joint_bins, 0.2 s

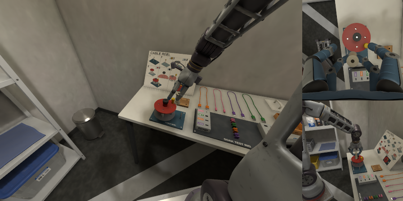R joints 14 4 123 26 48 4, 738 -22 198, 19 29 -94, 82 -57 0, 76, tips 18 -46 146, 18 46 147, -18 15 148, -18 -16 148. Torso joints 331. Base. Head -10 39. Camera 322 175 514, 77 -13 -63, -17 -98 0

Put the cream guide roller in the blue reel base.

139 132 135 135 123 107 154 128 128 128 128 128 128 128 128 128 128 128 128 128 128 128 128 128 128
